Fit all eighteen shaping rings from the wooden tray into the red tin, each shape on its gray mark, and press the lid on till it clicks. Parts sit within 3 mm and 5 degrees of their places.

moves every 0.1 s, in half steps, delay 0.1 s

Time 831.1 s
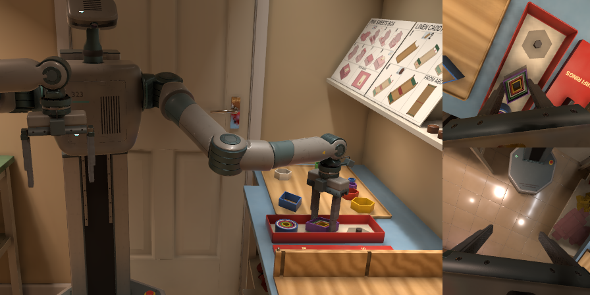C518 R406609512500600500595500532128e322549504 L588669583500600501563500422062e508600555

hold
hold
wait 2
L498500501500500500510
L498500501500500500507
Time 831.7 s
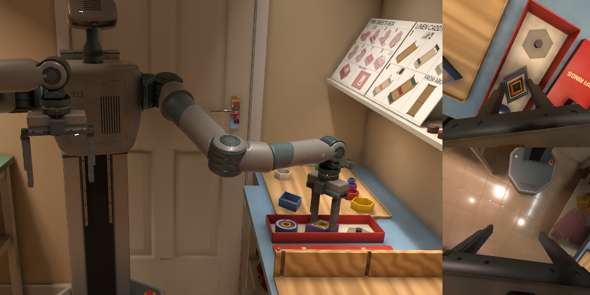C518 R406609512500600500595500532128e322549504 L588670583500600500563500422062e507601555

hold
hold
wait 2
L499484503
L499470503
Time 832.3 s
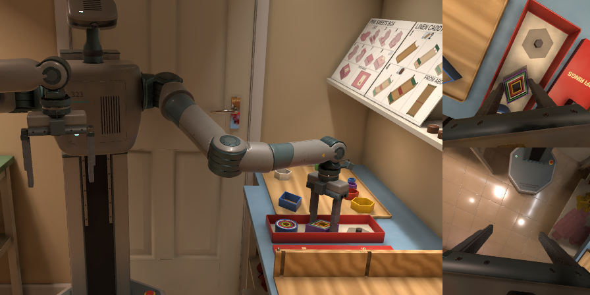C518 R406609512500600500595500532128e322549504 L588671583500600500563500422069e507601555

L497454503
L493450511500498500500
L486460534500490500500
L476476563500484500500e503502503
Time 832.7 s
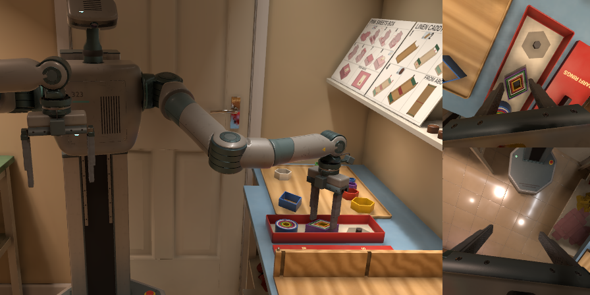C518 R406609512500600500595500532128e322549504 L588665583500600500563500422069e508598554

L466490594500476500500
L459498617500470500500
L454500629498466501500
L451500632500466500518
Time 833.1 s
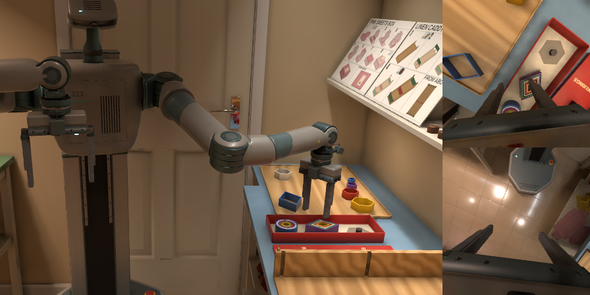C518 R406609512500600500595500532128e322548504 L583662596501600500572500430069e509598555

L450500635501466502500
L450502630501466502500
L455500620501468502500
L461500604501472502500
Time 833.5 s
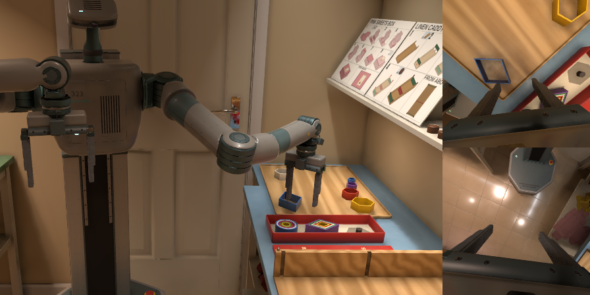C518 R406609512500600500595500532128e322549504 L575663619501600499584499446087e515600560

L472498575501480502500
L482498546
L490498522
L495498510502498499500
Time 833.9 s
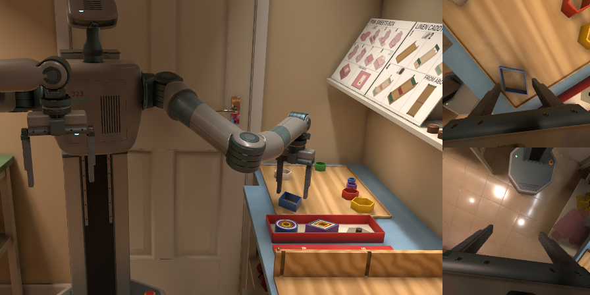C518 R406609512500600500595500532128e322549504 L570663633500600499591500458087e521601565

hold
hold
hold
L498504501
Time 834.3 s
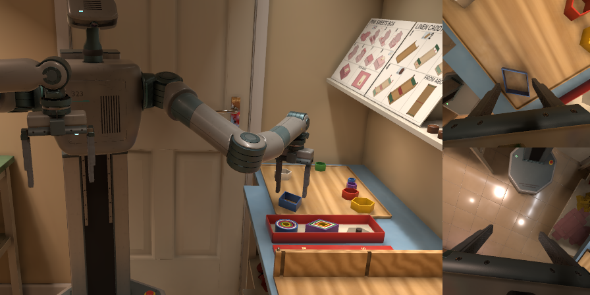C518 R406609512500600500595500532128e322549504 L569663634500600500591500459087e521601565

L498510501
L498524501
L498536501e491528503
L498536501
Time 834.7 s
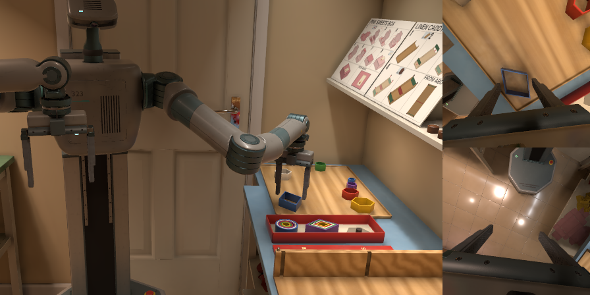C518 R406609512500600500595500532128e322549504 L569666634500600500591500459087e521602565

L499526503
hold
hold
hold
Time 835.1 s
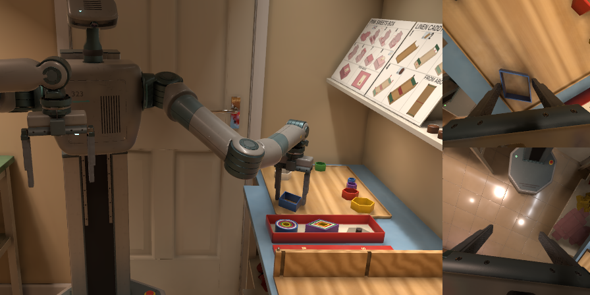C518 R406609512500600500595500532128e322549504 L569670634500600500591500459087e520606566

L498498501500500500479
hold
hold
hold
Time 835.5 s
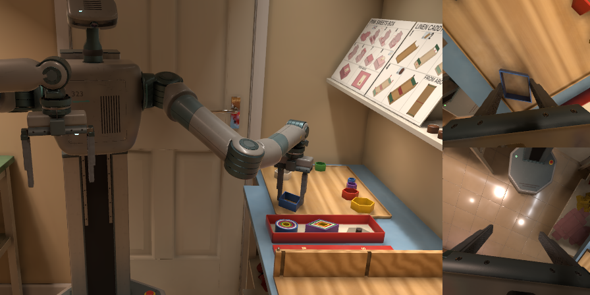C518 R406609512500600500595500532128e322549504 L569670634500600500591500459071e520606566

hold
L498498501500500500493
L498498501500500500504
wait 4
L498484501
L498468501
L498446501
L499438498500504500500
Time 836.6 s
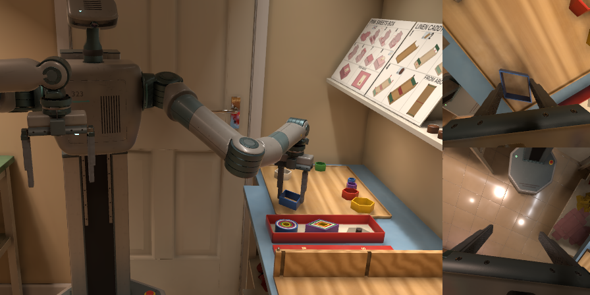C518 R406609512500600500595500532128e322549504 L569667633500600500591500459071e520605565

L503448489498514501500
L507468477498524501500
L511486465500536500500
L515494455500542500500
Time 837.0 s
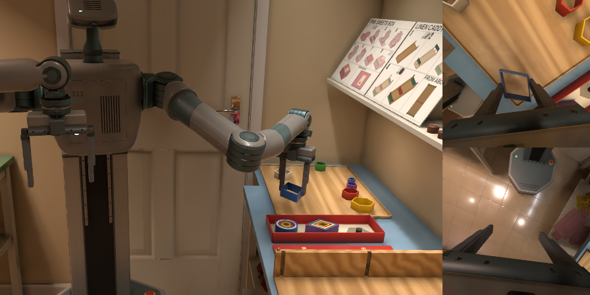C518 R406609512500600500595500532128e322549504 L570660631500600500587500451071e521600564

L515498451499546498500
L517498448499548498500
L517498448499550498500
L517496450500550500500
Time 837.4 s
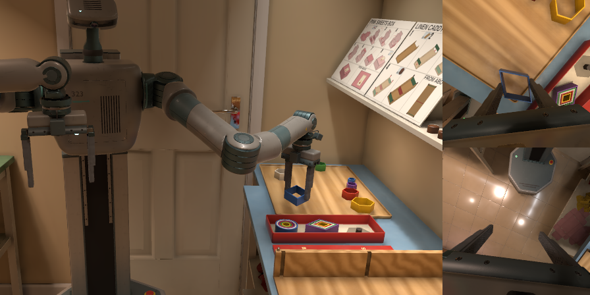C518 R406609512500600500595500532128e322549504 L573660623500600500571500429071e517601561

L515498451500548500500
L515498451500548500500e480492484
L515498451497548499500e483476480
L517496448497550499500e483474480
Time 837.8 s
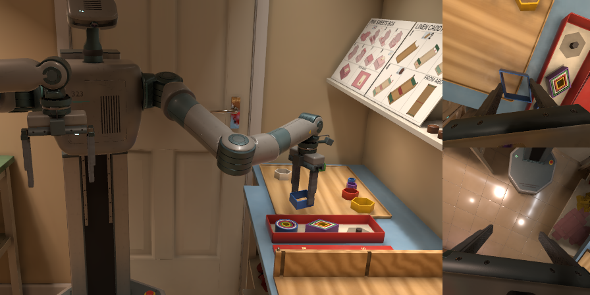C518 R406609512500600500595500532128e322549504 L576660614500600500547500412071e514601559

L517496448499550498500
L517498448499550498500
L517498448500548500500
L517498448500548500500
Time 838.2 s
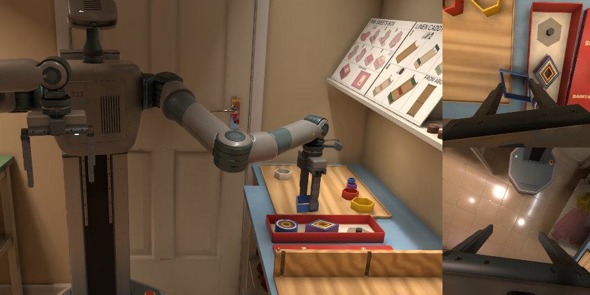C518 R406609512500600500595500532128e322549504 L580660605500600500520500402071e511598556

L517496450500548500500
L517498450499548498500
L517498450497550499500
L517498450499550498500
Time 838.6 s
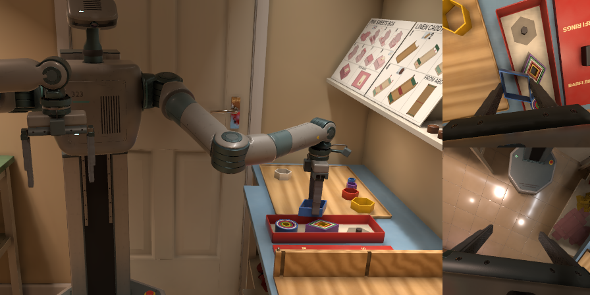C518 R406609512500600500595500532128e322549504 L583660596500600500491500400071e509598555

L515498451500550500500
L515498451500548500500
L514502453500544500500
L512502460497538499500
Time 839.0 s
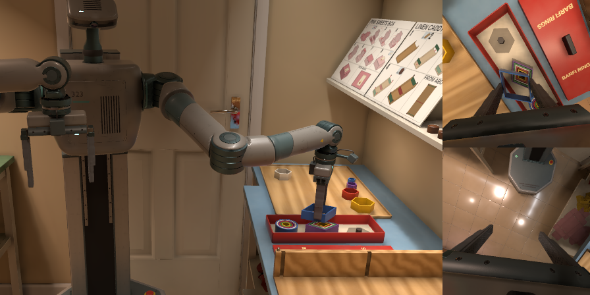C518 R406609512500600500595500532128e322549504 L586660588500600500463500407071e508599555

L508502472497528499500
L505500484499516498500
L502498493500508500500
hold
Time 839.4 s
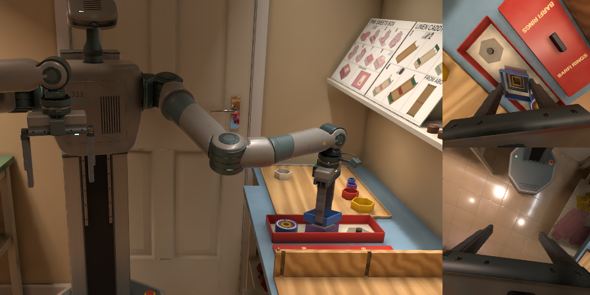C518 R406609512500600500595500532128e322549504 L588661583501600500449500414071e508599555

hold
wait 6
L499502498
L499508498
L499518498
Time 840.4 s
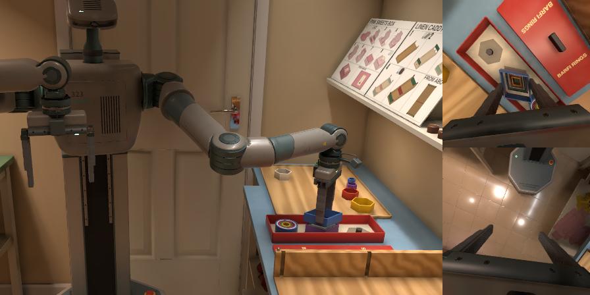C518 R406609512500600500595500532128e322549504 L588661582500600500448500414071e508599555

L498526501
L498534501
L498540501
L498536501
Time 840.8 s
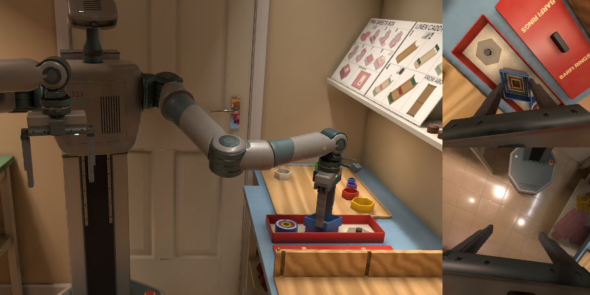C518 R406609512500600500595500532128e322549504 L588665582500600500448500414071e508601555

L498528501
hold
hold
hold
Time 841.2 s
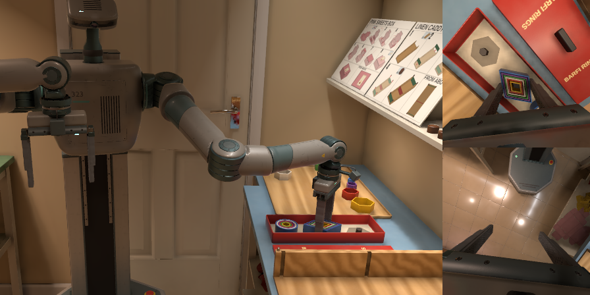C518 R406609512500600500595500532128e322549504 L588670582500600500448500414071e507604556

L499500503500500500510
L499500503500500500507
hold
hold
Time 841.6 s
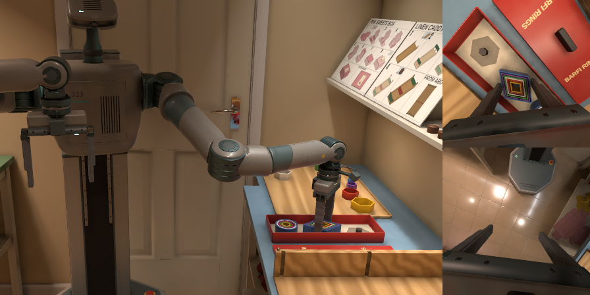C518 R406609512500600500595500532128e322549504 L588671582500600500448500415079e507605556

L498496501
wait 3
L498484501
L499470503
L499454504
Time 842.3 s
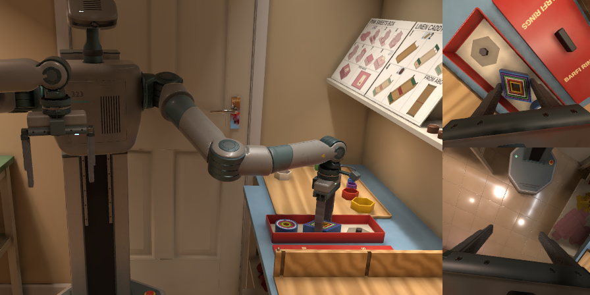C518 R406609512500600500595500532128e322549504 L588670582500600500448500414078e507604556

L504448511499500498500
L516460535498496494500
L530478564497492491500
L546492594496488487500
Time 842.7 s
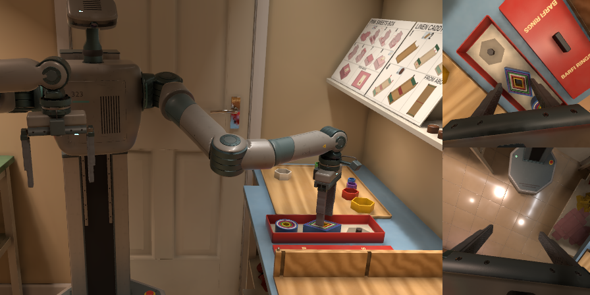C518 R406609512500600500595500532128e322549504 L589663585502600499449500414078e508600556

L559496613495486485500
L563498627494486483500
L564496629494486483462
L564496630494484483500
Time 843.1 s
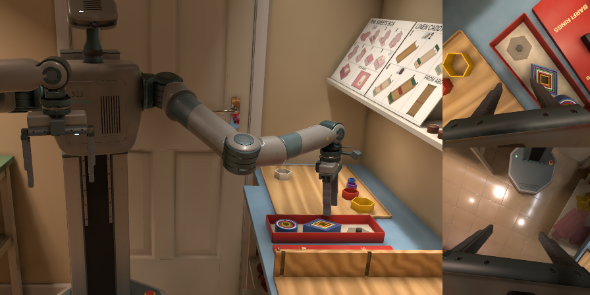C518 R406609512500600500595500532128e322549504 L599662604511599497456502410074e518601562

L564496630494484483500e569514570
L564496630494484481500
L564496630496484480500
L564494630496484480500
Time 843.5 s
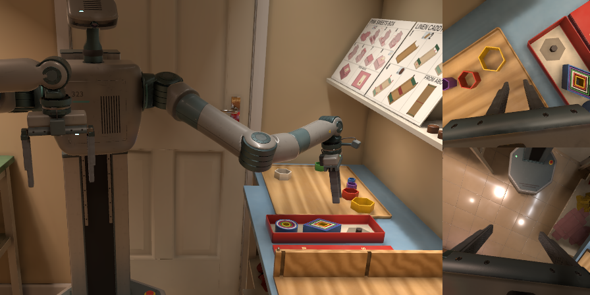C518 R406609512500600500595500532128e321549504 L610662626521598494465502406040e530603574

L564494630494484481500
L564494630494484481500
L564494630494484481500
L564494629496486480500
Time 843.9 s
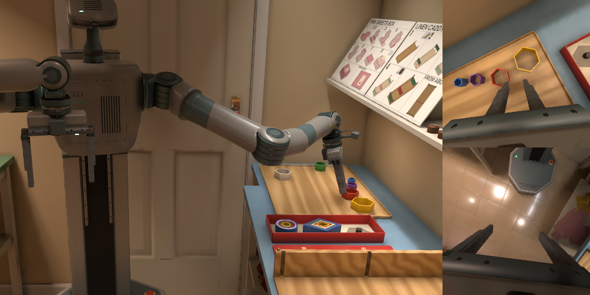C518 R406609512500600500595500532128e321549504 L622662648531595494474502403040e541603589

L564494630496486480500
L564494630496484480500
L562494629494484481500
L556494618494486483500
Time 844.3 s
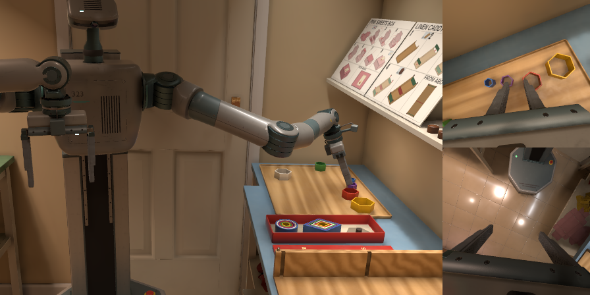C518 R406609512500600500595500532128e321549504 L633662670542591494483501402040e551602606

L549494604495488485500
L535494575498490488500
L521494546
L509496520
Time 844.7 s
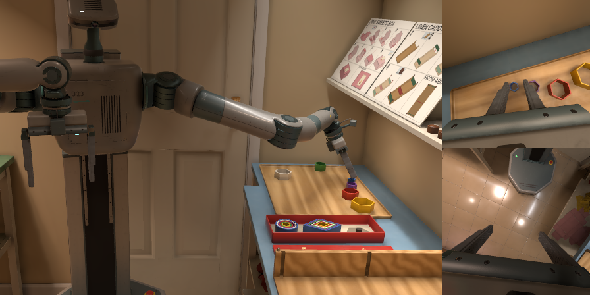C518 R406609513500600500595500532128e321549504 L641661686549587494489500401040e556600622

hold
hold
hold
L496504501
L496514501
